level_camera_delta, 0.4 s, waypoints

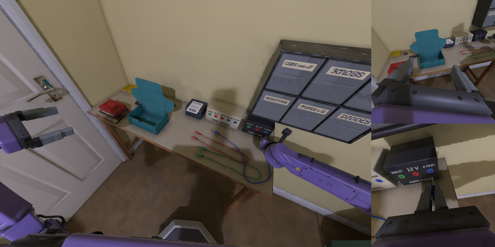R 425 540 384, 37 58 73, 89 0 -45, 13. L -409 290 286, 54 32 77, 73 28 -63, 94. Base. Camera 1387, 0 73 69, 100 0 0

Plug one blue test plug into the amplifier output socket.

R503500509500499500488 L500500500 B500500500
